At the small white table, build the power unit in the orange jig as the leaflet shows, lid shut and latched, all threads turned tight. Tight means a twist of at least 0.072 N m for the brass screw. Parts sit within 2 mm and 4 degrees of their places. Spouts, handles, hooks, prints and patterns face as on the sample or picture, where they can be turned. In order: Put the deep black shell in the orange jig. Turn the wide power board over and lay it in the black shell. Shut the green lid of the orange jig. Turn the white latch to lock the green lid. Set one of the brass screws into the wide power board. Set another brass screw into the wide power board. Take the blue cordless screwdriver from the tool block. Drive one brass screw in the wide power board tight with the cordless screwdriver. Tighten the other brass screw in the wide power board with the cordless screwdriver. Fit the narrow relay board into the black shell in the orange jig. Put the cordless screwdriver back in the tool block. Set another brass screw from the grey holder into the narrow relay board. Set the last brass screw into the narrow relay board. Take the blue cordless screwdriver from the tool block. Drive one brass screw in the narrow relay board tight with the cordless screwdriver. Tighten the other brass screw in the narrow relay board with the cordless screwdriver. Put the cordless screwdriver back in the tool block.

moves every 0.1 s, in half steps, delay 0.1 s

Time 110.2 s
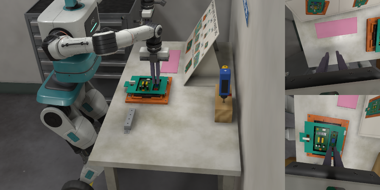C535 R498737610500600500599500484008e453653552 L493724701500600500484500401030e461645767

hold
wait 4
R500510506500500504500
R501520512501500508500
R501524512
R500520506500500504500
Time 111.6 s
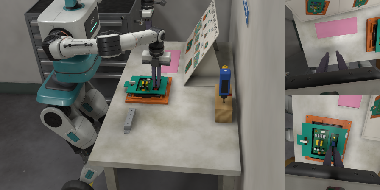C535 R498744612495600501599505484008e457657554 L493724701500600500484500401030e461645767

hold
R500504500
R500508500
R500510500
R500508500
hold
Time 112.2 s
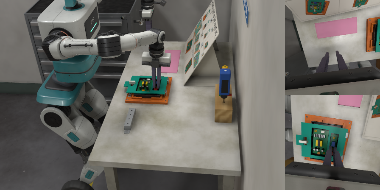C535 R498745612495600501599505484008e457658554 L493724701500600500484500401030e461645767

hold
hold
R500500500500500500503
hold
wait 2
R500500500
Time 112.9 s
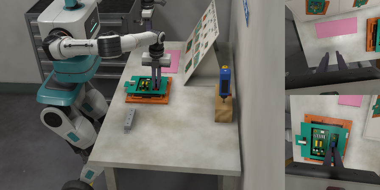C535 R498746612495600501599505484011e457658554 L493724701500600500484500401030e461645767

hold
hold
R500484500
R500470500
R500460502
R500464500
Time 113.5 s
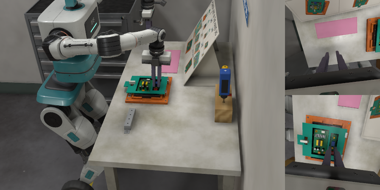C535 R498740612495600501599505484011e456656554 L493724701500600500484500401030e461645767

R500482498
hold
hold
hold
R513492489498490498540
R528482476492478495540
